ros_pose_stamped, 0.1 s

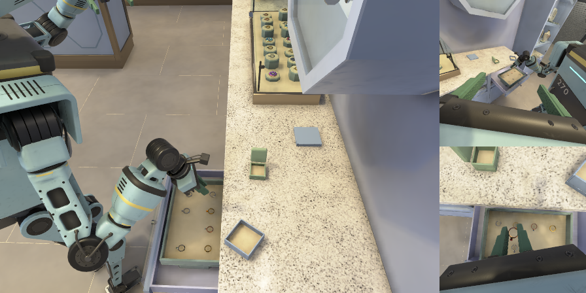R 336 -456 912, 41 -22 -88, -48 -88 0, 19. L 448 110 1278, -13 -93 -33, -99 12 4, 110. Camera 11 -922 1688, 45 52 -72, 74 -67 -3
right_pose: {position: {x: 0.3359, y: -0.4562, z: 0.9119}, orientation: {x: 0.941, y: -0.239, z: 0.235, w: 0.057}}
right_gripper: {position: 0.0189}
left_pose: {position: {x: 0.4480, y: 0.1097, z: 1.2785}, orientation: {x: 0.548, y: -0.605, z: 0.372, w: 0.443}}
left_gripper: {position: 0.1100}

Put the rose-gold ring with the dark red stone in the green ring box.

right_pose: {position: {x: 0.3742, y: -0.4623, z: 0.9429}, orientation: {x: 0.927, y: -0.288, z: 0.231, w: 0.070}}
right_gripper: {position: 0.0135}
left_pose: {position: {x: 0.4482, y: 0.1098, z: 1.2781}, orientation: {x: 0.548, y: -0.605, z: 0.372, w: 0.443}}
